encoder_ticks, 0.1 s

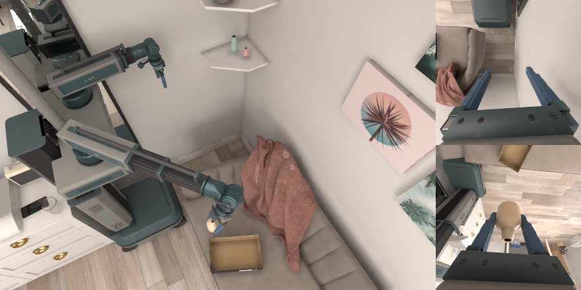R joints 49 107 138 -17 -104 129, 383 -660 1226, -37 0 -93, -1 -100 0, 52. L joints 5 2 22 0 -90 0, 474 208 1210, 0 0 -100, -9 100 0, 80. Torso joints 959. Camera 312 -957 2352, 19 48 -86, 90 -44 -4
2609,107,138,1858,865,3518,52,2108,2,22,2048,1025,2048,80,959

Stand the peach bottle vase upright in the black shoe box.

2635,114,144,1870,860,3548,46,2108,2,22,2047,1025,2048,80,959
